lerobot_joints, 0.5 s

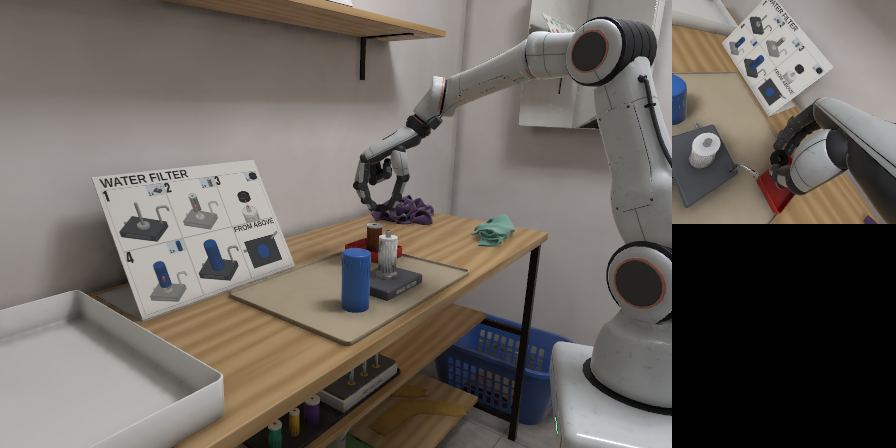R joints 43 17 88 17 66 -87, 589 -330 995, 0 -1 -100, 98 19 0, 24, tips 22 42 176, 34 87 178, 9 88 178, -14 60 80, -31 59 72. Torso joints 406. Base. Camera 282 806 1240, 34 -91 -25, -94 -35 2
{"j1.pos": 42.9, "j2.pos": 16.9, "j3.pos": 87.9, "j4.pos": 17.1, "j5.pos": 66.1, "j6.pos": -86.9, "grip.pos": 18, "thumb_x.pos": 21.6, "thumb_y.pos": 42.1, "thumb_z.pos": 176.3, "index_x.pos": 34.1, "index_y.pos": 87.3, "index_z.pos": 178.1, "middle_x.pos": 8.9, "middle_y.pos": 88.5, "middle_z.pos": 178.0, "ring_x.pos": -14.1, "ring_y.pos": 60.1, "ring_z.pos": 79.7, "little_x.pos": -31.0, "little_y.pos": 59.4, "little_z.pos": 72.1, "t1.pos": 406.2, "forward.pos": 0.0, "left.pos": 0.0, "turn_left.pos": 0.0}

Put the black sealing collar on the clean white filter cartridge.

{"j1.pos": 37.3, "j2.pos": 1.5, "j3.pos": 107.2, "j4.pos": 19.0, "j5.pos": 59.3, "j6.pos": -81.8, "grip.pos": 7, "thumb_x.pos": 21.7, "thumb_y.pos": 51.8, "thumb_z.pos": 173.8, "index_x.pos": 32.4, "index_y.pos": 82.2, "index_z.pos": 176.2, "middle_x.pos": 8.7, "middle_y.pos": 82.8, "middle_z.pos": 175.8, "ring_x.pos": -14.3, "ring_y.pos": 60.5, "ring_z.pos": 79.6, "little_x.pos": -30.4, "little_y.pos": 59.4, "little_z.pos": 71.9, "t1.pos": 406.2, "forward.pos": 0.0, "left.pos": 0.0, "turn_left.pos": 0.0}
